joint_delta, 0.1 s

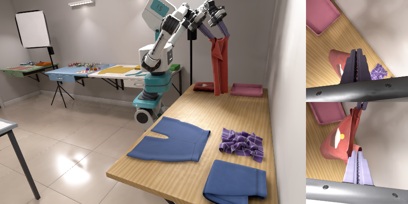R joints 143 25 -87 101 -81 96 25, 444 -76 1258, 69 -1 -72, 56 -62 55, 2. L joints 141 17 -105 70 -59 77 97, 550 26 1256, 50 -26 -83, 55 -64 53, 3. Torso joints 306. Base. Camera 416 -1454 1369, -27 89 -38, 96 26 -8

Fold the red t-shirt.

R499485499485504505509498 L497504500499502502497502 B500500500
